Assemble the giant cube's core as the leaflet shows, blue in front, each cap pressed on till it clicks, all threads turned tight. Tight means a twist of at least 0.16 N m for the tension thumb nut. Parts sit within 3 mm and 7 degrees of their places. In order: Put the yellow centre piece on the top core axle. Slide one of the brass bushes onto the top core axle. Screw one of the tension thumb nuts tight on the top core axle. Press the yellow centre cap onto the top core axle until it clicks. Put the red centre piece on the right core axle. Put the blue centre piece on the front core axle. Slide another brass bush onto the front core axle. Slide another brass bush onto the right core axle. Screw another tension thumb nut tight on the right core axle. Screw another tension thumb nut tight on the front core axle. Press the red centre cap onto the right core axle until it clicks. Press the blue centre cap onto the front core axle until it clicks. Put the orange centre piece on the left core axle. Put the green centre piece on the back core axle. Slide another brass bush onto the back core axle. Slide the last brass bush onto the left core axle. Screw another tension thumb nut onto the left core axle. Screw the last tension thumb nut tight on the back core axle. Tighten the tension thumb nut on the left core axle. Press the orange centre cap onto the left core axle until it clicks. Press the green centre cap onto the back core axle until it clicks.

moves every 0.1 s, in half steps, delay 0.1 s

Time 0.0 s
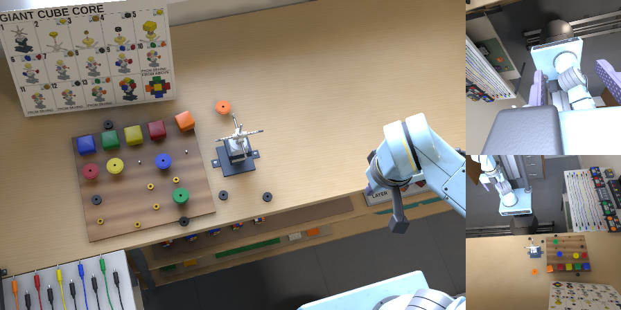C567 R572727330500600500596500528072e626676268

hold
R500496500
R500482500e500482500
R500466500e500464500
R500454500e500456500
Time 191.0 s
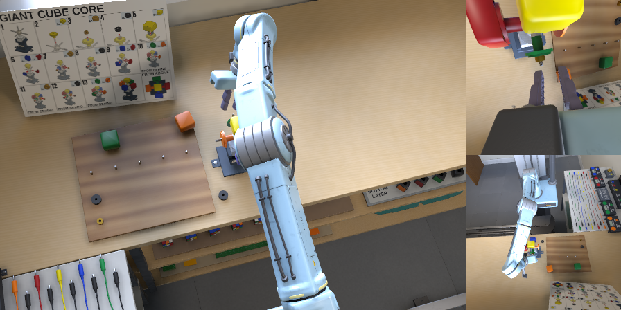C567 R511792407478583448412460473022e524732354

R402520450518464530500
R404526442520458535500
R404530438521454537500
R407536436523454537500
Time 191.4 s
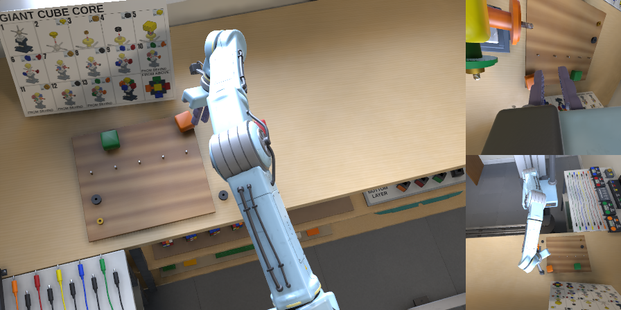C567 R490796397474584452432448447022e511723346

R409536435523456537500
R411536433521456537500
R414536432521454537500
R414536432522454535500
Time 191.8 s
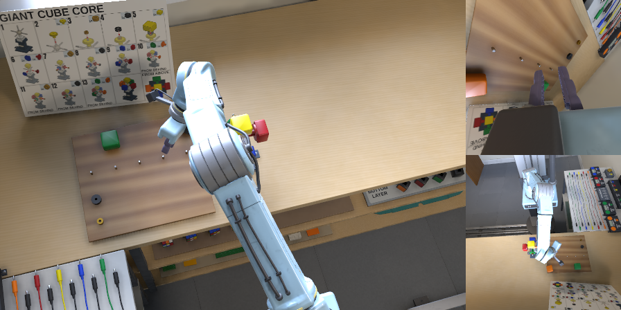C567 R470804383466583456471446421022e503716339

R414536432522456535500e469500480
R412538429521456537500
R413538427521454537500
R415536428521454537500
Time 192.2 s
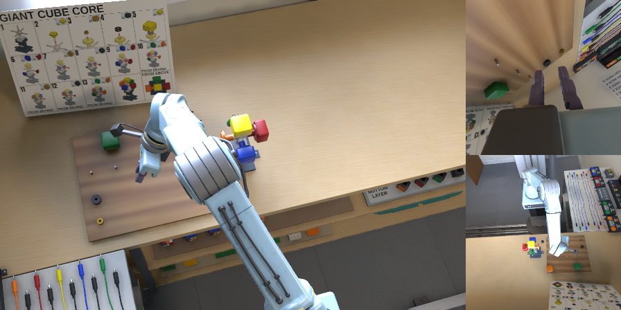C567 R451812367458580456514458410022e497716334

R418534431521454537500
R422534433521454537500
R438532445520458535500
R455526460517466528500
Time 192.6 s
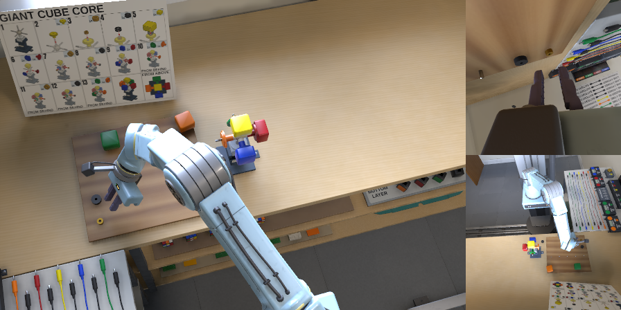C567 R433820352452574453553482417022e492721334

R474516476511478518500
R486510487506486511500
R495504497503494507500
R498500500502498502500
